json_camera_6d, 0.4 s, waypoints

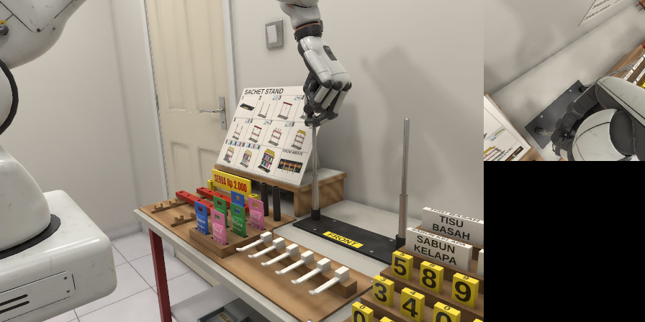R 176 -104 874, -28 84 47, 75 49 -45, 0, tips 23 61 175, 32 70 175, 8 66 173, -15 61 79, -31 59 72. Base. Camera 376, -7 -97 -22
{"arm": {"position": [0.176, -0.104, 0.874], "rotation": [0.607, -0.226, 0.762, 0.745, 0.494, -0.447], "gripper": 0.000, "thumb": [0.023, 0.061, 0.175], "index": [0.032, 0.070, 0.175], "middle": [0.008, 0.066, 0.173], "ring": [-0.015, 0.061, 0.079], "little": [-0.031, 0.059, 0.072]}, "base": [0.000, 0.000, 0.000]}

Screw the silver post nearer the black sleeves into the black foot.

{"arm": {"position": [0.180, -0.104, 0.870], "rotation": [0.998, -0.066, -0.010, 0.033, 0.612, -0.790], "gripper": 0.000, "thumb": [0.025, 0.088, 0.163], "index": [0.030, 0.063, 0.172], "middle": [0.007, 0.062, 0.170], "ring": [-0.015, 0.061, 0.079], "little": [-0.030, 0.059, 0.072]}, "base": [0.000, 0.000, -0.001]}
